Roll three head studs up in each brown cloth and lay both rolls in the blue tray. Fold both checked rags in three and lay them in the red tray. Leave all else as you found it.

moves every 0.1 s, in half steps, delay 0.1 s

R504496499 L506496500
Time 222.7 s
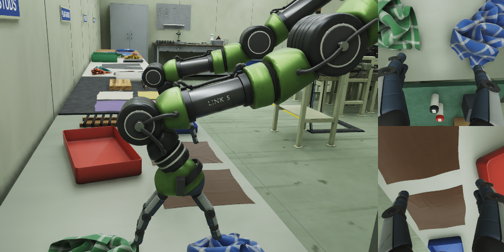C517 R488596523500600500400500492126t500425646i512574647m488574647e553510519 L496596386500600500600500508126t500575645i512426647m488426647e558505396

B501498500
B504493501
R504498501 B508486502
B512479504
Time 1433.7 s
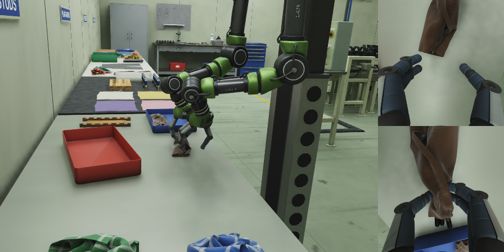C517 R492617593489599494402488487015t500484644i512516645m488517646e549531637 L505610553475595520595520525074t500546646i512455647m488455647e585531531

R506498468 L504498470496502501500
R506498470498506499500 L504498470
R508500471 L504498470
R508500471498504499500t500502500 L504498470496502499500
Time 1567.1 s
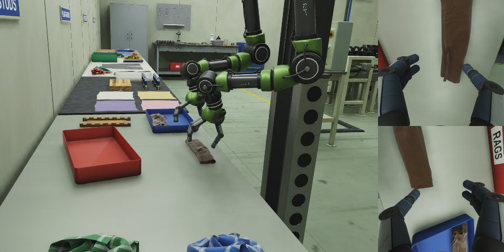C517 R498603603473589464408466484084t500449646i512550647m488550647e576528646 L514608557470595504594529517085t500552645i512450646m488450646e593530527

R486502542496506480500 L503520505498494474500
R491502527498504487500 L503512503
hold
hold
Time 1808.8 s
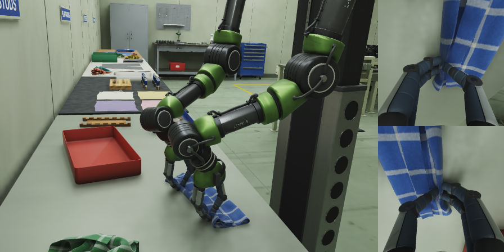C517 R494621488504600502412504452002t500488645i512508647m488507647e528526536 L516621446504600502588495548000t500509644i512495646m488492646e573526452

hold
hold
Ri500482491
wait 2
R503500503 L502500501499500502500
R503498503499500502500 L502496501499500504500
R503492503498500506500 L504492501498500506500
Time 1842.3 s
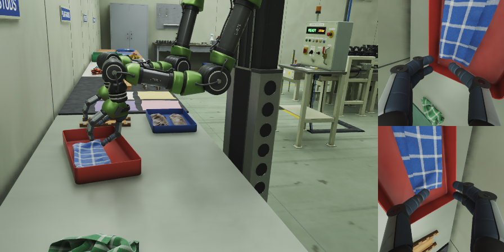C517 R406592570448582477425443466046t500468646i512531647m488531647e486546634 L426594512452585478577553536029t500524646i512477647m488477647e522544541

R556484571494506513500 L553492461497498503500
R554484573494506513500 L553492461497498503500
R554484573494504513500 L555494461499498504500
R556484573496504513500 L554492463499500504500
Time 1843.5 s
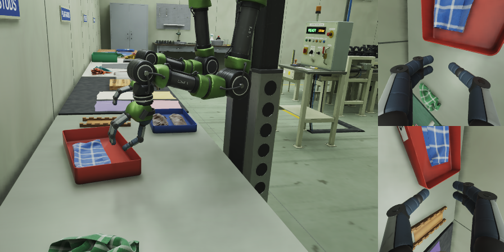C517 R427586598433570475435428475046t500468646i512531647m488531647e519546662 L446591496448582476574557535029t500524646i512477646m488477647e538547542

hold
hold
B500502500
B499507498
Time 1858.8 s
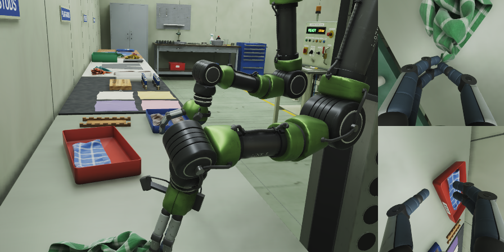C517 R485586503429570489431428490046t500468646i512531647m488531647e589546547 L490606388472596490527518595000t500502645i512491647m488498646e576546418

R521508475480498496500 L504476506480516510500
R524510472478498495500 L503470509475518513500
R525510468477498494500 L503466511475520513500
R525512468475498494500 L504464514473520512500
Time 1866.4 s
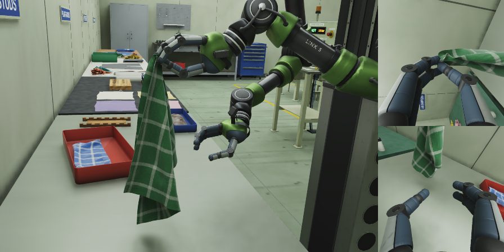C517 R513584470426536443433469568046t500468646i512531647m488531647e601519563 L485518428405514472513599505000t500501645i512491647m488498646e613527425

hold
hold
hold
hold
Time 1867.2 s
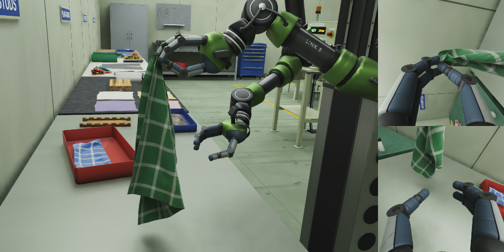C517 R513584470426536443433469568046t500468646i512531647m488531647e601519563 L485518428405514472513599505000t500501645i512491647m488498646e613527425

hold
hold
hold
hold
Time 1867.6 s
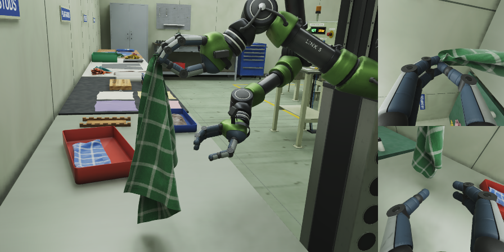C517 R513584470426536443433469568046t500468646i512531647m488531647e601519563 L485518428405514472513599505000t500501645i512491647m488498646e613527425

hold
hold
hold
hold
hold
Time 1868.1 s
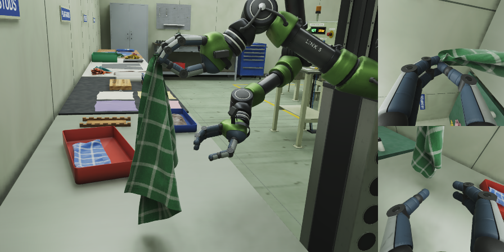C517 R513584470426536443433469568046t500468646i512531647m488531647e601519563 L485518428405514472513599505000t500501645i512491647m488498646e613527425

hold
hold
hold
hold
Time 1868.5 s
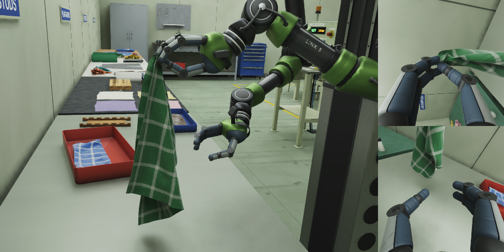C517 R513584470426536443433469568046t500468646i512531647m488531647e601519563 L485518428405514472513599505000t500501645i512491647m488498646e613527425

hold
hold
hold
hold
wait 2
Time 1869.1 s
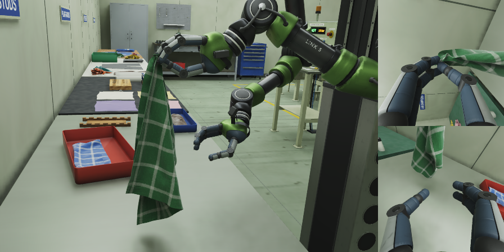C517 R513584470426536443433469568046t500468646i512531647m488531647e601519563 L485518428405514472513599505000t500501645i512491647m488498646e613527425

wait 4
R500500506 L502500501500504500500
R498500512498498499500 L502500501500510500500
R493500521499494497500 L502500501499518502500
R489500528499492496500 L501502503499526502500
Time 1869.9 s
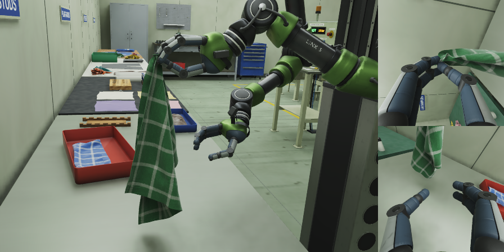C517 R512584471426536443433469568046t500468646i512531647m488531647e602519562 L485518428404514475513599505000t500501645i512491647m488498646e614527425

R485500533499492496500 L501502503500530500500
R484498535499490496500 L501502504500532500500
R482500534499490496500 L499502504500532500500
R480500534499490496500 L499502504500532500500
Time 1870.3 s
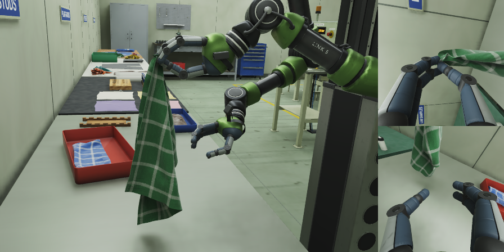C517 R511584475429537440430471565046t500468646i512531647m488531647e606520555 L485518429402514488513599503000t500501645i512491647m488498646e617526427

R481500532499490496500 L499502504500532500500
R479500531499492496500 L499504504500532500500
R480500527499492496500 L498504506500532500500
R479502525499492496500 L498502506500532500500
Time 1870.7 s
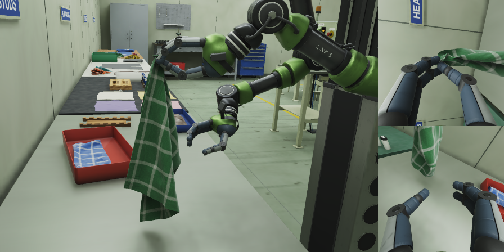C517 R507584481434539435425473561046t500468646i512531647m488531647e606521545 L485519430401514507514599500000t500501645i512491647m488498646e617526431

R478500522499490496500 L498502506500532500500
R479502520499490496500 L499500504499532502500
R475500517499490496500 L499502504499532502500
R477500513499490496500 L498502506500532500500
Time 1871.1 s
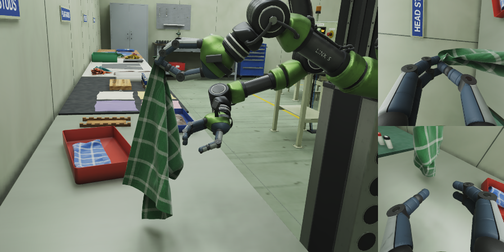C517 R504585484438540432421475557046t500468646i512531647m488531647e602523540 L484520431404514524514599498000t500501645i512491647m488498646e614527433

R476500509499490496500 L498504506500532500500
R477500505501490496500 L498502506500532500500
R476500503501488496500 L498504506500532500500
R475502500501488496500 L498502506500530500500
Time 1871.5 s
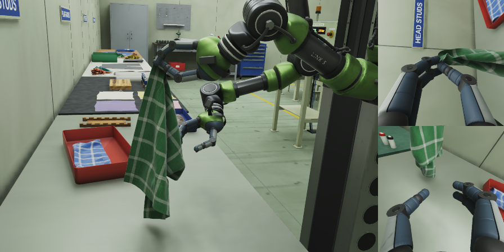C517 R501585485442541429418477553046t500468646i512531647m488531647e598525538 L484520432408514538513599496000t500501645i512491647m488498646e610528433

R473502499501486496500 L497502508500530500500
R473502499501486496500 L497502508500528500500
R470502501501486496500 L497502508500528500500
R470500501499488496500 L497502508500528500500
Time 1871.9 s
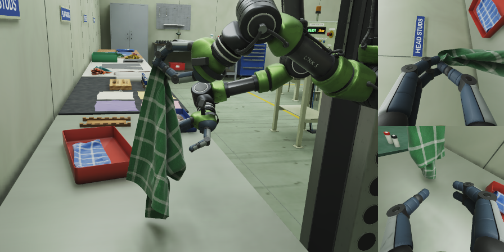C517 R497585485449542425414479547046t500468646i512531647m488531647e591526537 L484521433416514552512599494000t500501645i512491647m488498646e604528432

R468500500500488494500 L497504508500530500500
R468500500500488494500 L497502508500530500500
R466502499501486496500 L499504508500530500500
R466502499501486496500 L499502508500528500500
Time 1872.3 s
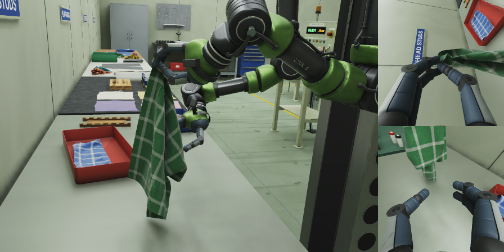C517 R492586485455544422411481541046t500468646i512531647m488531647e582528537 L483522435425514565511599492000t500501645i512491647m488498646e597529430

R465502499501486496500 L499502510500528500500
R463500498501486496500 L499502510500528500500
R463500498501486496500 L497502509500530500500
R461500498501486496500 L497504509500530500500
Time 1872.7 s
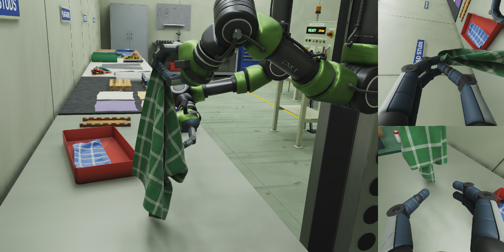C517 R485586484463545419407483533046t500468646i512531647m488531647e570529537 L483522437437514577510599490000t500501645i512491647m488498646e589529427

R461502498501488496500 L497504509500530500500
R461502498501488496500 L499504510500528500500
R466502499501490496500 L499502510500524500500
R473500499501490498500 L499500508499520502500
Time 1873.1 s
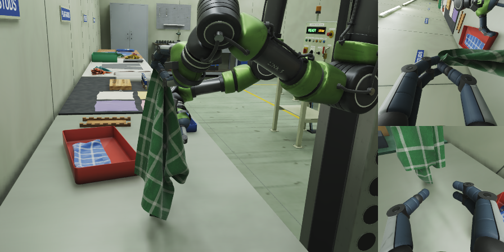C517 R479587484469546417405485527046t500468646i512531647m488531647e560528536 L482523438450514585508599489000t500501645i512491647m488498646e583528424

R483500501501494498500
hold
L504500501500502500500
R502498501
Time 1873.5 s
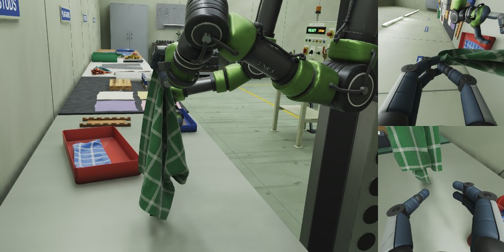C517 R476587484473547416404486524046t500468646i512531647m488531647e556528536 L482523439456514589507599488000t500501645i512491647m488498646e580528423

hold
hold
L502498501
hold
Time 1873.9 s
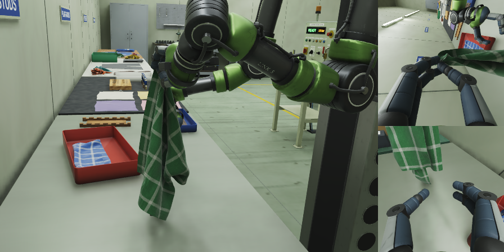C517 R476587484473547416404486524046t500468646i512531647m488531647e556528536 L482523439456514589507599488000t500501645i512491647m488498646e580528423

hold
hold
hold
hold
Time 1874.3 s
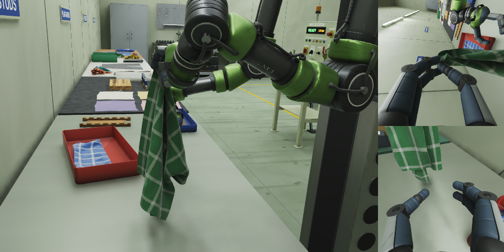C517 R476587484473547416404486524046t500468646i512531647m488531647e556528536 L482523439456514589507599488000t500501645i512491647m488498646e580528423

hold
hold
hold
hold
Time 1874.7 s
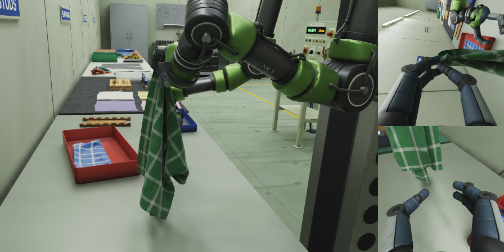C517 R476587484473547416404486524046t500468646i512531647m488531647e556528536 L482523439456514589507599488000t500501645i512491647m488498646e580528423

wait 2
R502500501501496503500 L502500501500502500500
R499502502503492505500 L501500503
R497504501504486508500 L501502504500506500500
R497504501508482509500 L501502504500508500500
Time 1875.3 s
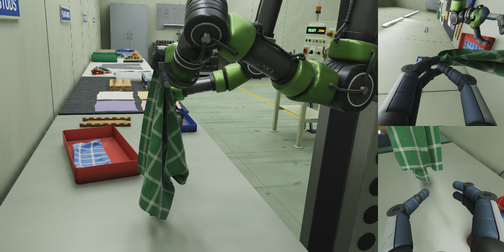C517 R476587484473547416404485522046t500468646i512531647m488531647e555528536 L482523439456514589507599488000t500501645i512491647m488498646e580528423

R497506503509480511500 L500502506500508500500
R497506503509478511500 L500502506500508500500
R497506503509476511500 L501504509500508500500
R497504503511476512500 L501504509500510500500
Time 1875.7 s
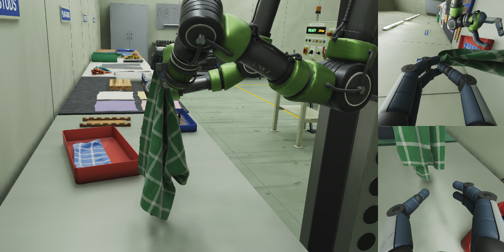C517 R475588484479549415403479512046t500468646i512531647m488531647e551527536 L482524440460514591507599488000t500501645i512491647m488498646e579527422

R497504503510476514500 L501504509500510500500
R497504501510476514500 L501504511500510500500
R497504501509476511500 L501506511500508500500
R497502501509478511500 L501506511500508500500
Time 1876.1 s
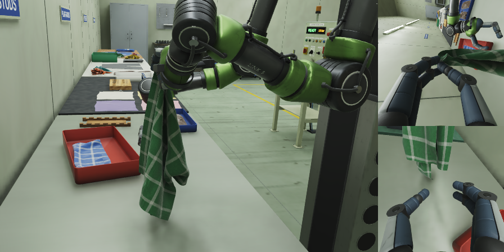C517 R475589485488553416404471496046t500468646i512531647m488531647e546526535 L482525442465514593506599488000t500501645i512491647m488498646e576527422

R497502501507480511500 L500506513499510502500
R499504502505480510500 L500506513499512502500
R499502502505482510500 L499506515500512500500
R499502502503482509500 L499508515500512500500
